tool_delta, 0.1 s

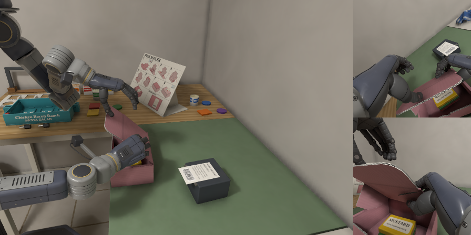R -116 424 624, 10 50 86, 78 -58 24, 4, tips 13 34 123, 22 52 125, 5 54 124, -12 55 121, -28 54 110. L -168 320 671, 30 95 6, -93 31 -19, 66, tips 15 -8 125, 21 -88 126, 4 -88 125, -13 -89 121, -28 -91 109. Base. Camera 554, 2 45 89, 100 -4 0

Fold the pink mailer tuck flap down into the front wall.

R497497502498500498496t503535483i497480490m500491496r500499500l499498500 L499523516500500500503t500502500i500500500m500500500r500500500l500500500 B500500500
